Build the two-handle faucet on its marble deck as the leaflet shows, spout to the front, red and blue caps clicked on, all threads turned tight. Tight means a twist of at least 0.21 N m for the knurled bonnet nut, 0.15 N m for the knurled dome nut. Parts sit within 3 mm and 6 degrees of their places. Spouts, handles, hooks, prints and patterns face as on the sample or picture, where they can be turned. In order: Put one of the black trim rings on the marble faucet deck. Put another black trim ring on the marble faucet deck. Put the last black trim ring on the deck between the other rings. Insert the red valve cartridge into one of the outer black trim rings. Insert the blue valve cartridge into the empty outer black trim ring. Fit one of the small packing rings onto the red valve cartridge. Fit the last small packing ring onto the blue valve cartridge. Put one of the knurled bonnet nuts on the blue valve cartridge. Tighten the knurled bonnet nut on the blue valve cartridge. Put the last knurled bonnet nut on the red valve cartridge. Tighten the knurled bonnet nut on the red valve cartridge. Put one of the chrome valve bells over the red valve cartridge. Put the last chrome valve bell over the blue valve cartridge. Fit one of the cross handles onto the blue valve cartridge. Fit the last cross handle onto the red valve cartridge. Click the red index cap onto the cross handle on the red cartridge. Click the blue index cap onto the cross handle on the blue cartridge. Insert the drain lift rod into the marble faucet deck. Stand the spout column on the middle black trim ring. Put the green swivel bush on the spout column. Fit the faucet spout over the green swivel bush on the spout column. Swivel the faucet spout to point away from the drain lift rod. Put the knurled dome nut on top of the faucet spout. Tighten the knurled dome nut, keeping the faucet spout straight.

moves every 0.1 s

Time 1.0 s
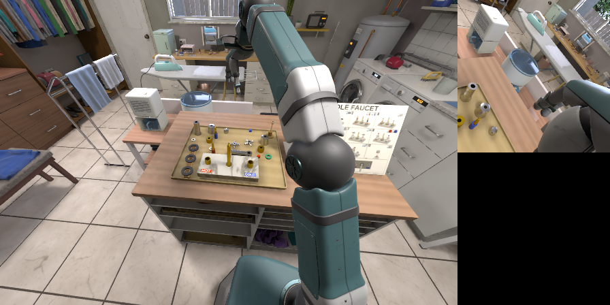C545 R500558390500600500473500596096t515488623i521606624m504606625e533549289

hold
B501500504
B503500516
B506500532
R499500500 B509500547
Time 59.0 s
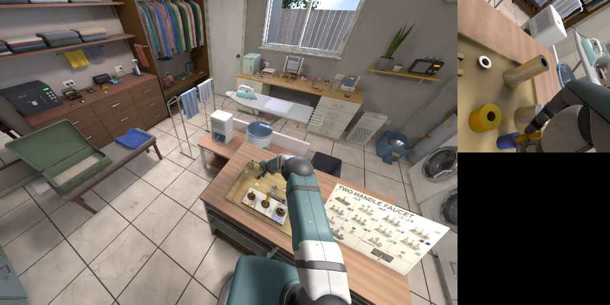C545 R560721414525597506475500597001t515535625i516559626m507544574e553603325

R500500500m500500497
Rt501506499i501494499
Rm500500497
R500500500500501501500t500505499m500500497
R501500500499505504500
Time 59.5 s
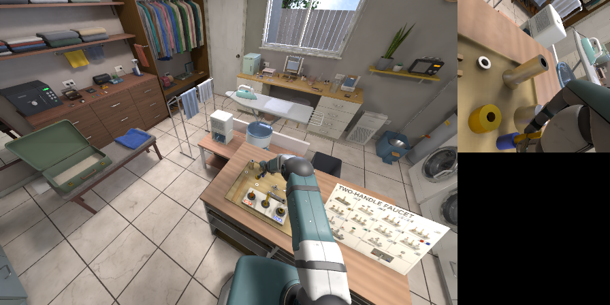C545 R560721414524597506476500597000t515536625i516558626m507544570e553603325

R502501501498510508500
R502501501499513509500
R502501500499513510500
R502501500499513509500
R502501500500513509500
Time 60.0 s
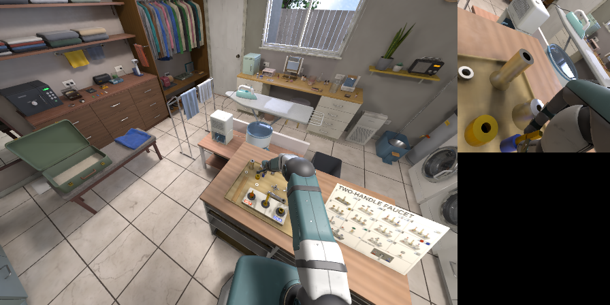C545 R560721414507600500500500600000t514536625i516558626m507544569e555604325

R502501500500513509500
R503501500501513509500
R503501500501513509500
R502501499502513509500t503506499m500500499
R502501499502513509500
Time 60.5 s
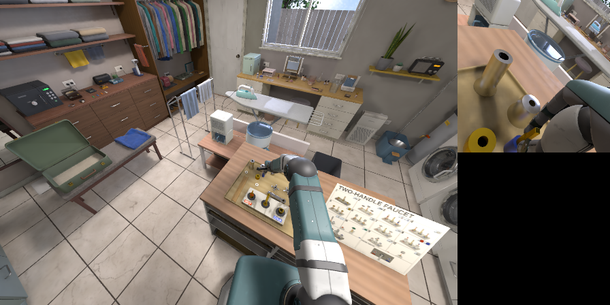C545 R561721414490599503524500597000t514536625i516558626m507544569e556604325

R502501499502513509500
R502501499503513509500
R502501499504512509500
R501501498504512509500
R501501498505512509500
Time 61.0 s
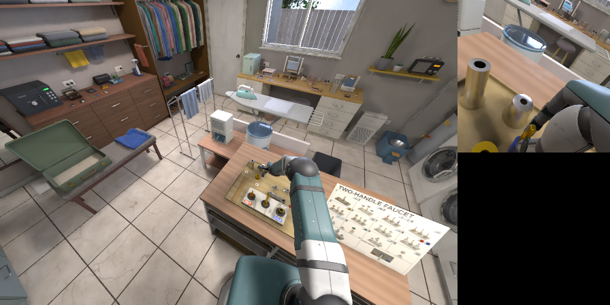C545 R561721413474596513547500588000t515536625i516558626m507544568e557603325

R502501498506512509500
R502501499505511509500
R501501499503507505500
hold
hold
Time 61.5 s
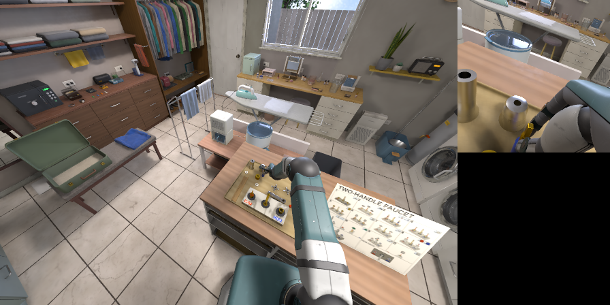C545 R561721413467592523558500582000t516536625i516558626m507544568e558603325

R500499500500500500500t500504499i500496499
R500498500500499499500t500501500i500499500
R500498501498496496500t500499500i500501500
R499499501495492493500t500497500i500503500
R498499502495489492500t500495500i499505500
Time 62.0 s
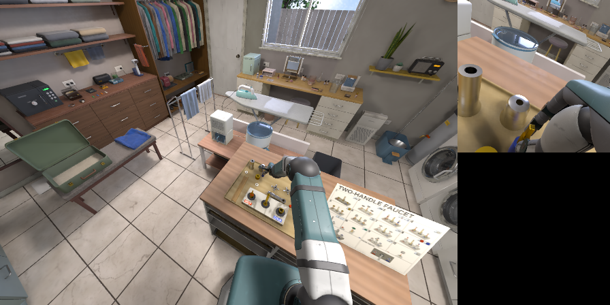C545 R561721413472595516550500586003t516534625i516560626m507544568e558602325

R498499502496489492500t500491499i499508499m500500502
R499499501496489492500t500493499i500506499
R499499501496489492500t500496499i500503499
Rm499500502
R500500500499498499500
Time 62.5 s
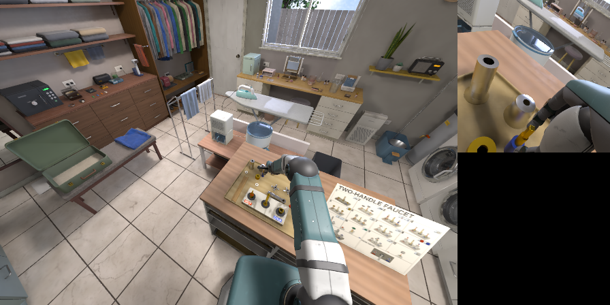C545 R561721414482598507536500593013t515527624i515566625m506544571e557603325

R500500500m500500502
Rm500500502
Rm500500502
R499500500500499499500m500500502
R499500500500497498500
R499500501500497498500
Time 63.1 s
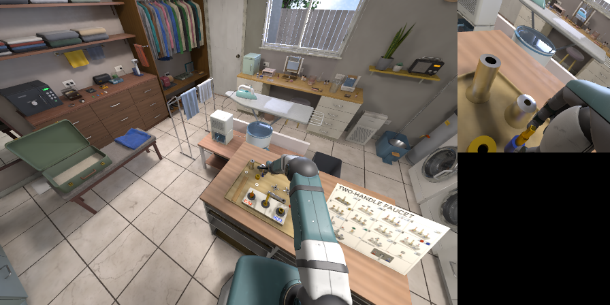C545 R561721414483598506534500594013t516527624i515566625m506544574e557603325

R499500501499497498500
R498500501499497498500
R498500501500496498500
R499500500499496497500
R499500501499497498500
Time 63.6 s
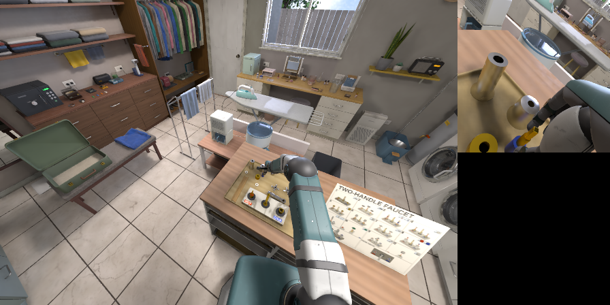C545 R560721414487599504527500596013t516527624i515566625m506544574e556603325

R499499501499497498500
R499500500500497498500
R499500500
hold
hold
Rt500504500i500496500
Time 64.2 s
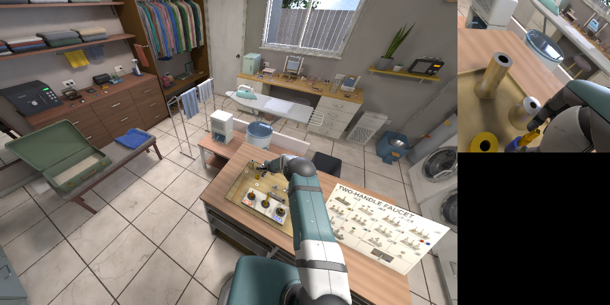C545 R559721414490599503524500597013t516527624i515566625m506544574e556604325

hold
Ri500496500
Rt499503500i500496500
Rt499503500i500496500
Ri500496500
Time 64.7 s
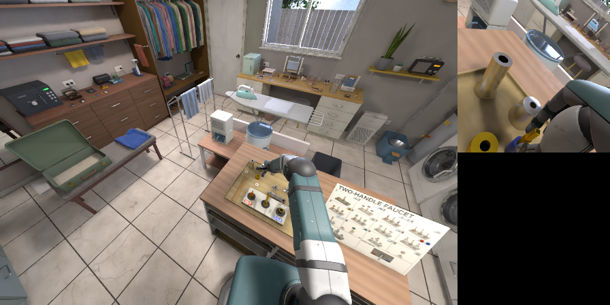C545 R560721414490599503524500597005t515532624i515561625m506544574e556604325

Rt500503500i500496500
Rt500503500i500496500
Rt500503500i500495500
Rt500502499i500497499
Rt501503499i501497498m500500497
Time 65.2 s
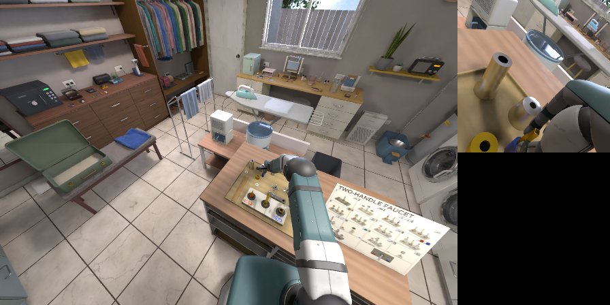C545 R560721414490599503524500597002t515534624i516557626m506544574e556604325

R500500500t501505499i501495498
R500500500500501501500m500500497
R501500500501505504500m500500497
R502501499502510507500
R502501499503512509500
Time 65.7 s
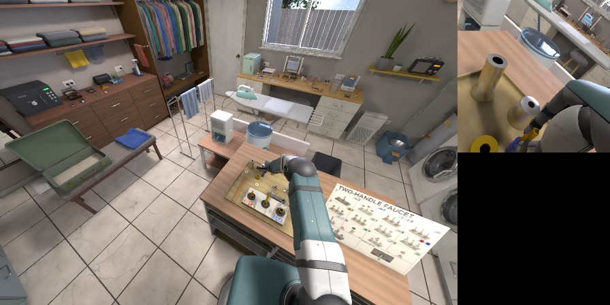C545 R560721414484599505532500595001t515534624i516557625m506544570e556604325

R501501499503512509500
R501502498504512509500
R502502498505512509500
R502501498505512509500
R501502498505511508500
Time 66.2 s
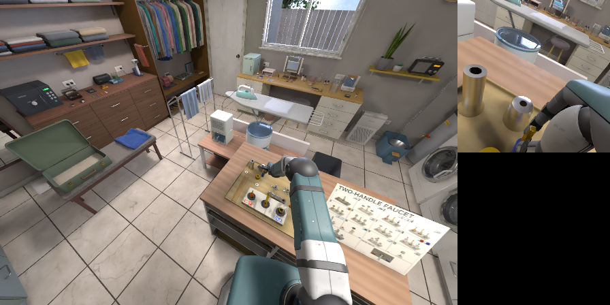C545 R560721414470594518552500585001t515534624i516557625m506544569e557603325

R501502499503506505500
R501501500501502502500
hold
hold
R500500500t500504499i500497499m500500499
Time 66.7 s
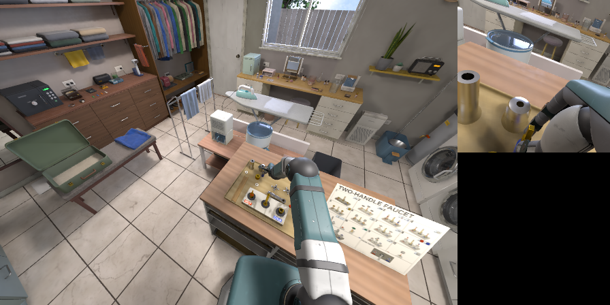C545 R560721414467592523557500582001t515534624i516557625m506544569e557603325

R500499500500499499500t500501500i500499500
R499499501498495496500t500499500i500501500m500500501
R499499501496491493500t500497500i500503500m500500501
R499499501495490492500t500495500i499505500
R499499502495489492500t500493500i499509500m500500502
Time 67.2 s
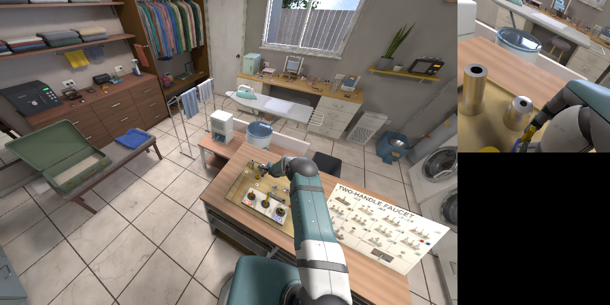C545 R560721414473595515548500588005t515532625i516559625m507544570e557603325

R499499502496489492500t500496500i499507500
R498499501497489492500m500500502
R499499501498493495500i500501500m500500502
hold
Rm500500502
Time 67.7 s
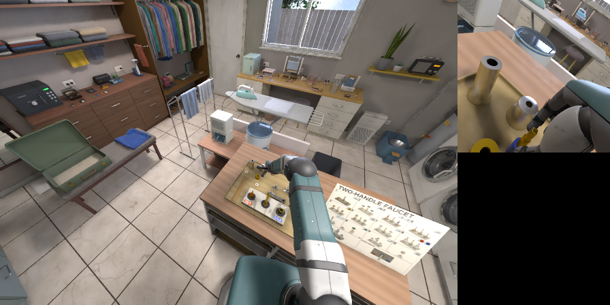C545 R560721414482598507535500594013t515527625i515566626m507544573e556603325

hold
Rt500506500i500495500
R499500499
R498500499i500494500
Rt500505500i500494500
Rt500505500i501494500
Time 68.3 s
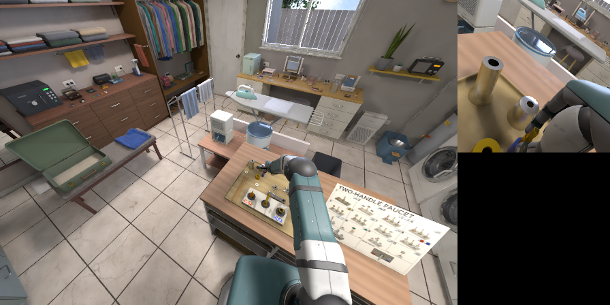C545 R559721414482598507535500594003t515533625i516560626m507544574e556603325

Rt500505500i501494500
Rt501503499i501496499
Rt501507497i501492497m500500499
R500499500t501512495i502487495m500500497
R500493500t501514495i502487495
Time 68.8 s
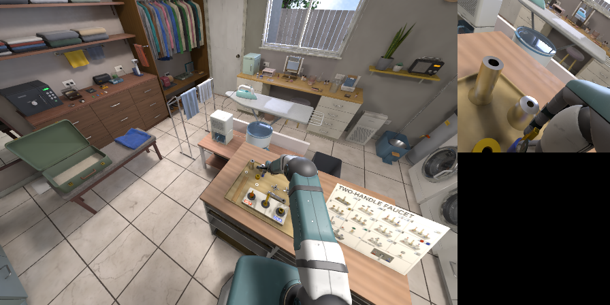C545 R559721414482598507535500594000t515535624i516557626m507544573e556603325

R501487499i502487495m500500497
R501478494m500500497
R502471487m500500497
R506476472500502500500m500500497
R508485457500503500500
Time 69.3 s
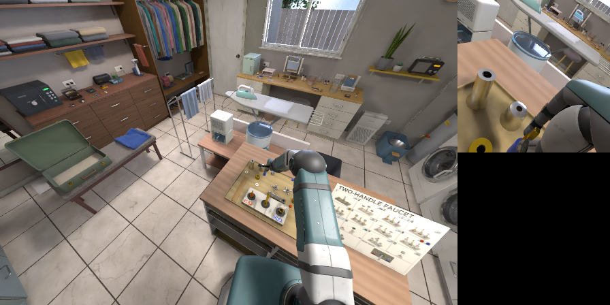C545 R561710407482598507536500593000t515536624i516556625m507544568e557590321

R509489450499503500500m500500497
R510491448499503500500
R510492448499503500500
R510493449499504500500m500500497
R510493449500504500500
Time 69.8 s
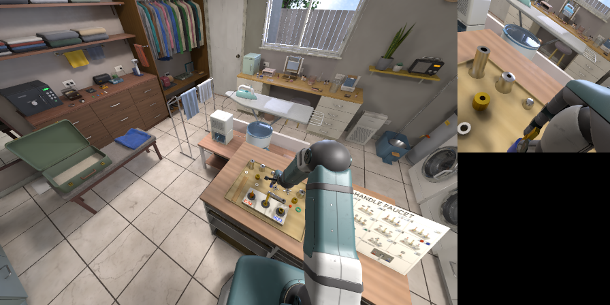C545 R566705380482598508542500591000t515536624i516556625m507544565e560573312

R510494448500504500500
R510494448499505500500
R510495449499505500500
R510496451499505500500
R509498456499505500500
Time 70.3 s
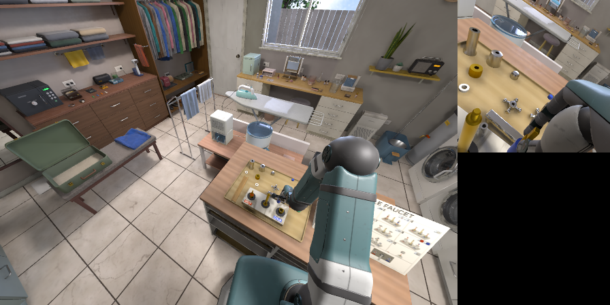C545 R571701352483598510550500587000t515536624i516556625m507544563e564564304

R506503469499504500500
R504507484
R502506494
hold
hold
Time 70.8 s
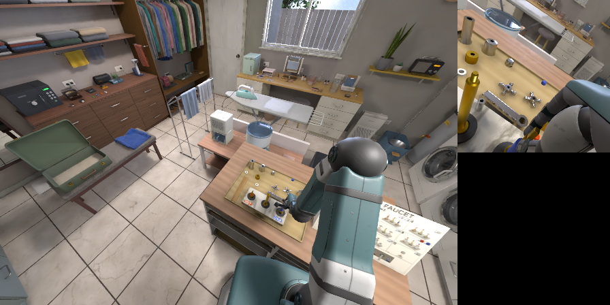C546 R573703342484598510553500585000t515536624i516556625m507544563e567564304

hold
R502502500501502501500
R503505501503503501500
R503506501502503501500
R503505501501502501500
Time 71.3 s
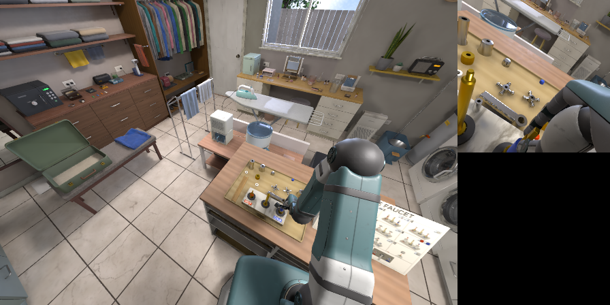C545 R574705343483598513556499583000t515536624i516556625m507544563e568567305

R503505501
R502504501
R501502501
hold
hold
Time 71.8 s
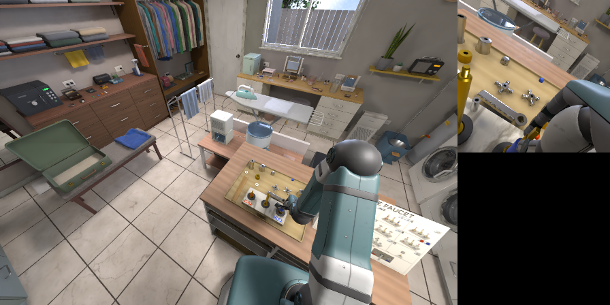C545 R574707343483598513556499583000t515536624i516556625m507544563e569568307

R499504500t503517494i503484493
R498509499t504527488i505474487m500500501
R499512499t505534483i507468482
R500514500t505534483i507468482m500501500
R500516499
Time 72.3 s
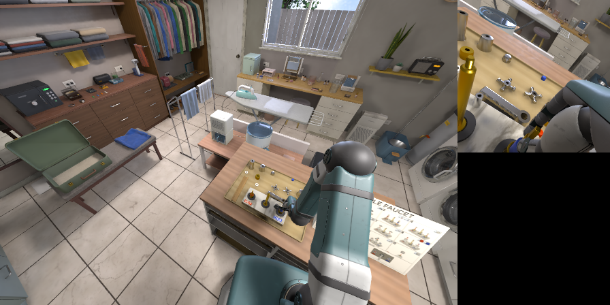C545 R574710344483598513556499583000t515537624i516556625m507545564e570572310

R500516499
R500514499
R500512499
hold
hold
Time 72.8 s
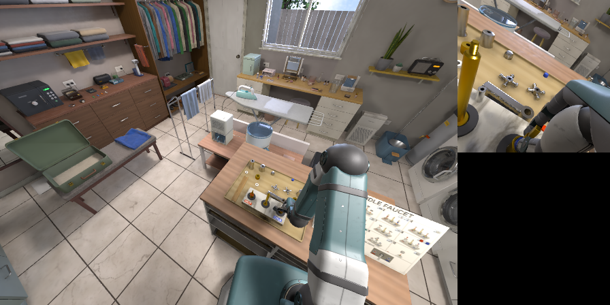C545 R574714344483597514556498583000t516537624i516556625m507545563e571576312

R500505499t502526489i505474488
R500501499t501509497i502491497
R500500499t500499500i500501500
R500500499t500497500i499503500
R500494500t500495500i499504500
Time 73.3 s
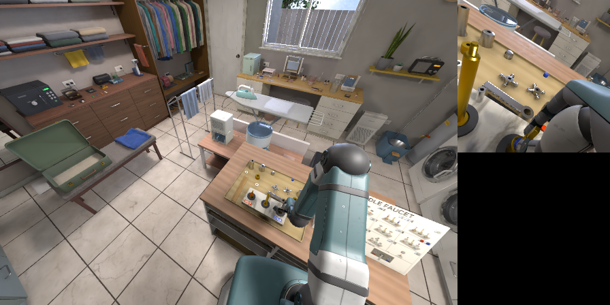C545 R574713343483598513556499583002t516535624i516558626m507545563e570575311

R500487500t500494500i499506499m500498503
R500483500m500499503
R500484500t500498500i500503500m499499507
R500491500m499500504
R500497500
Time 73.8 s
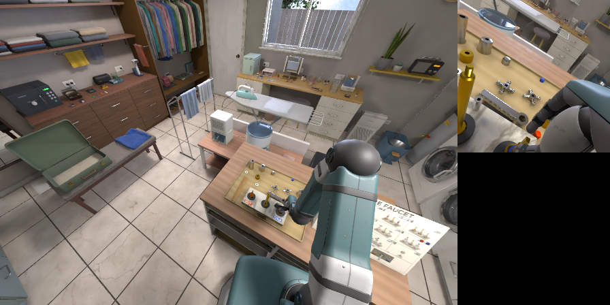C545 R574707343482598513556499583009t516530624i516564625m506544569e569568307

Rm500500502
Rt499500500m500500502
R500499500t499504500i500496500m500500505
R500494502t500507499i501492498m500500503
R498488505500498499500t500503500i500497500m500500503
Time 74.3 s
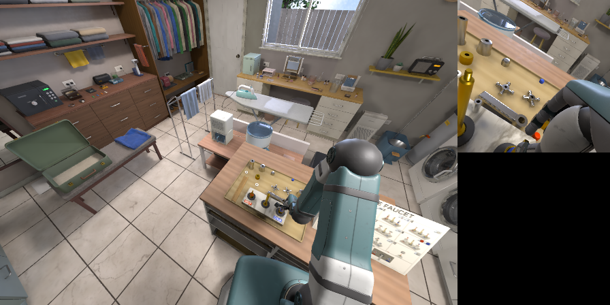C545 R574705344483598513556499583002t515534624i516559625m506543573e568567306

R491483515500493497500t501508498i501491497m501500500
R484482526499489496500t502519493i503481492m500500497
R479487536498485495500t500502499i500497499m499500500
R476493541498484494500t501509497i501493497m500500498
R474498543498484494500t500494502i499507503m500500502
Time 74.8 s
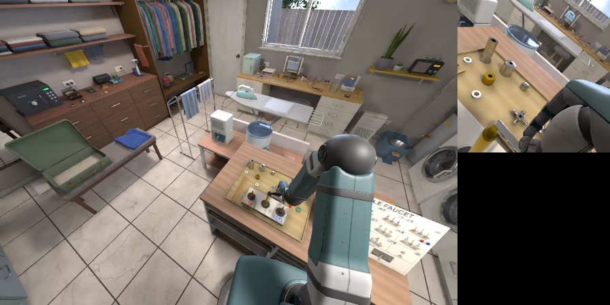C545 R564698361489599507534497594000t516541622i517552622m506544572e560562304

R474502543498484494500t500496502i499505502m500500499
R474505542499484494500t499493503i498508503m500500502
R474507542499485494500i499505501
R474509542500486494500
R474511541500486494500t500499500
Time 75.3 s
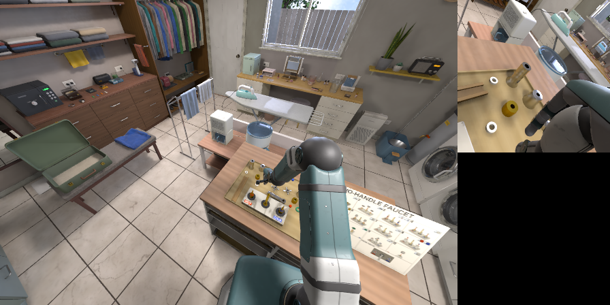C545 R551702384500600503505497600003t515533625i516560625m506544574e552571312

R475512540500486494500
R475513540500487494500
R475515540500487494500
R475517539501487494500
R476519538501488494500
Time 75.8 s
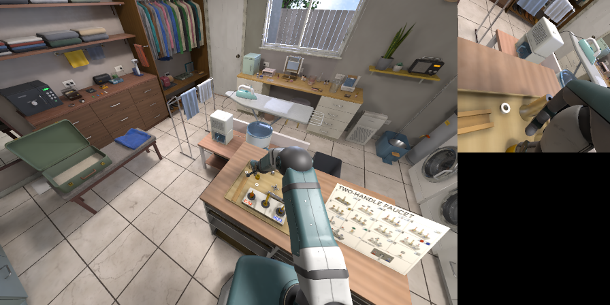C545 R538710405512599503480499598004t515533625i516560625m506544574e544587320

R478521537501489494500
R480524532501492496500
R484526526501495498500
R491523515
R497517505
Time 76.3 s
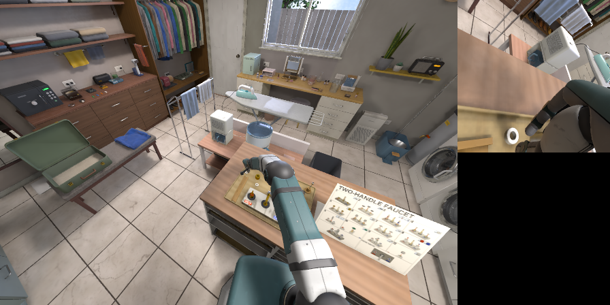C546 R530723419517598505469501595004t515533625i516560625m506544574e540609326

R500509500
R500503500
hold
hold
R501506499
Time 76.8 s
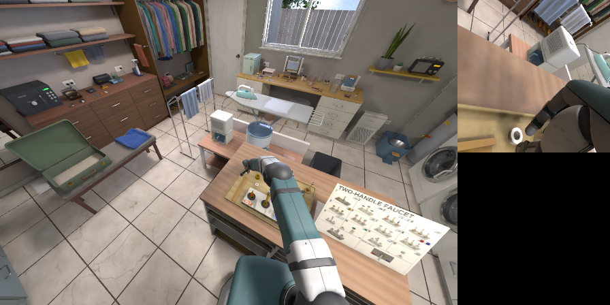C545 R530724419516599506469500595004t515533625i516560625m506544574e540611326

R501513499
R500515500
R500512500
R500507500
hold
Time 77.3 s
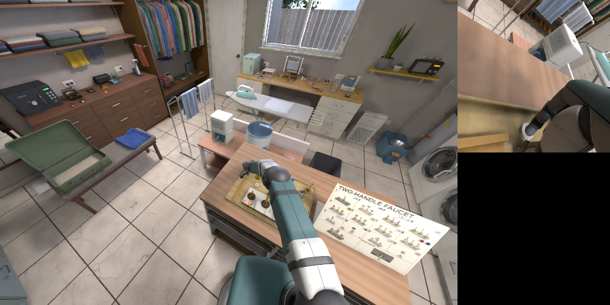C545 R530730419516599506469500595004t515533625i516560625m506544574e540617326

hold
R503500497500501500500
R506500493i500501501
R508500492500501500500
R509500492499501500500
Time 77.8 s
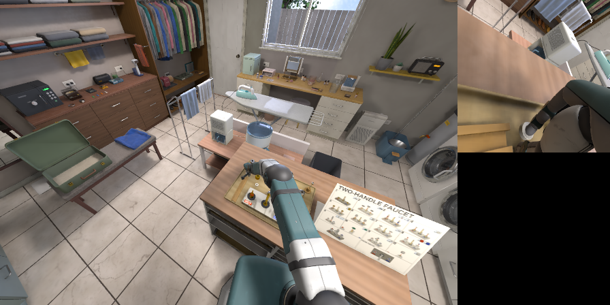C545 R533730416516599505471500596004t515533625i516561626m506544574e541614327

R509501491499501500500
R509501491500501500500
R509501491500502500500
R509501492i500499500
R509501492
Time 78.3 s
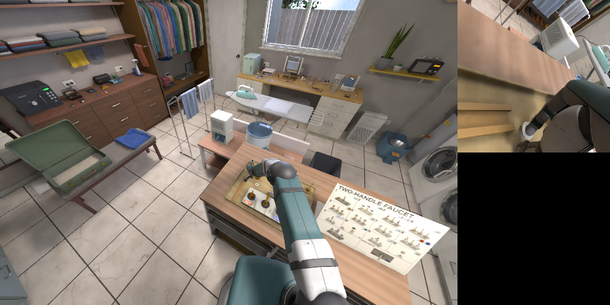C545 R537730412516599505473500596004t515533625i516560626m506544574e543610326

R508500493500501500500i500499499
R505497496
R502492499
R501487500
R500484500
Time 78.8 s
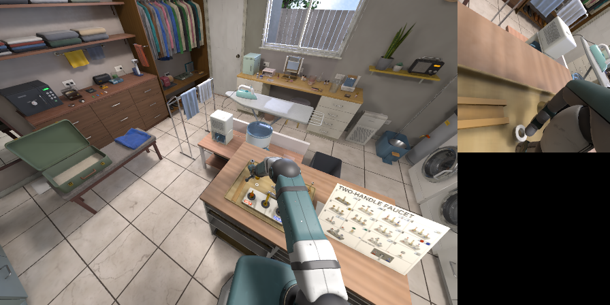C545 R539726410517599505474500597003t515533625i516559625m506544574e544606326

R500489500
hold
hold
Ri500501501
Rt500495501i499508502
Rt499482503i498522503
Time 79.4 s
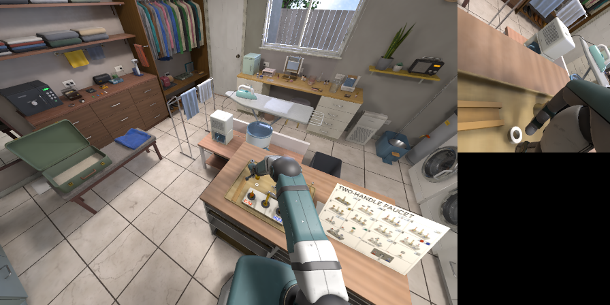C545 R539724410516599505474500597008t515531625i515564626m506544574e544603325

Rt500466501i499535500
Rt500462498i499536497
Rt501471496i501526496
hold
Rt500493498
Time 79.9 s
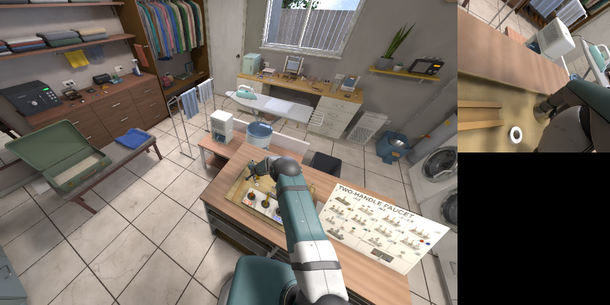C545 R539724410516599505474500597069t515490624i515604624m506544574e544603325

hold
R500499500t500505501i500493501
R500495500500501501500t500511501i500487501
R500491500500503502500t500513501
R501493502499507505500t500511498
R501497504499512508500t500510493i500493490
